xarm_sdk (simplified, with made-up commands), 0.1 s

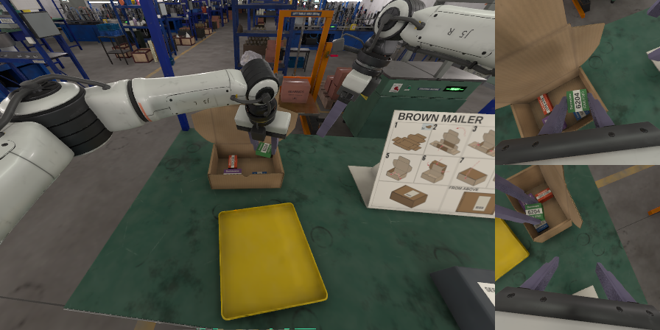R 610 -255 196, 12 15 -98, 80 -60 1, 92. L 568 -57 134, 38 -14 -92, -34 -94 1, 49. Base. Head 0 46. Camera 151 0 484, 70 0 -72, 0 -100 0
right.set_servo_cartesian([609.8, -255.0, 196.1, 179.7, -11.2, 52.9])
right.set_gripper_position(610)
left.set_servo_cartesian([568.5, -57.0, 134.4, 179.7, -23.7, -19.9])
left.set_gripper_position(323)
base.move(0.0, 0.0, 0.0)
head.move(0.1, 45.8)

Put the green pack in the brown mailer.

right.set_servo_cartesian([609.8, -255.3, 195.7, 179.7, -11.2, 52.9])
left.set_servo_cartesian([595.1, -49.7, 129.4, 179.8, -24.2, -10.5])
left.set_gripper_position(304)
base.move(0.1, 0.0, 0.0)
head.move(0.0, 45.7)
